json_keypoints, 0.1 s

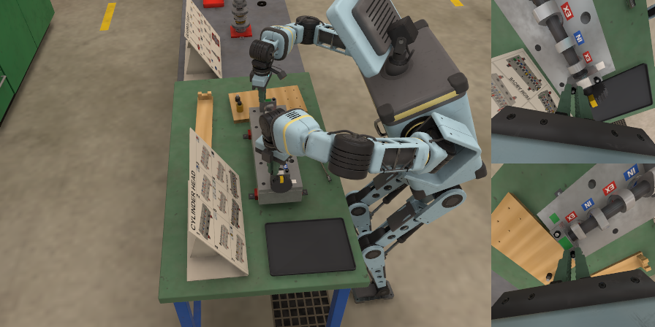R 500 -262 170, 0 1 -100, 37 93 1, 9. L 501 125 170, 0 0 -100, -76 65 0, 9. Base. Camera 618 1098 1229, -2 -69 -72, -100 7 -4
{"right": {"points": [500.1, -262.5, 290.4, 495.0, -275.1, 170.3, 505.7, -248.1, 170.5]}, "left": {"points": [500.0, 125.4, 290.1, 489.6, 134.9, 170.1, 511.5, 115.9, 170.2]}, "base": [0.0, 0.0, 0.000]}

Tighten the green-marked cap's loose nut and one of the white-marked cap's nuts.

{"right": {"points": [500.2, -263.3, 290.4, 492.7, -269.2, 170.3, 508.3, -256.7, 170.4]}, "left": {"points": [500.3, 125.4, 290.3, 497.4, 134.6, 170.2, 504.3, 115.8, 170.3]}}
